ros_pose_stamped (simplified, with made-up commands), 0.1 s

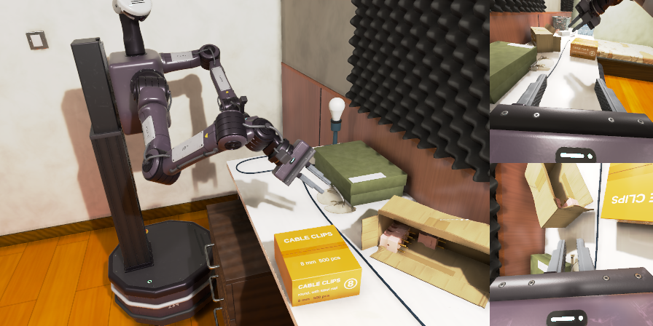R 429 -738 915, 66 -37 -65, -73 -10 -68, 16. L 404 -308 891, 5 -99 -12, -100 -6 1, 75. Camera 24 -1442 1388, 25 86 -45, 95 -31 -7
right_pose: {position: {x: 0.4293, y: -0.7384, z: 0.9151}, orientation: {x: -0.624, y: 0.661, z: -0.398, w: 0.125}}
right_gripper: {position: 0.0164}
left_pose: {position: {x: 0.4037, y: -0.3078, z: 0.8915}, orientation: {x: 0.545, y: -0.511, z: 0.481, w: 0.459}}
left_gripper: {position: 0.0750}

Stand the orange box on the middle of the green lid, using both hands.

right_pose: {position: {x: 0.4073, y: -0.7948, z: 0.9078}, orientation: {x: -0.634, y: 0.665, z: -0.388, w: 0.067}}
left_pose: {position: {x: 0.3923, y: -0.3438, z: 0.8720}, orientation: {x: 0.511, y: -0.532, z: 0.468, w: 0.486}}
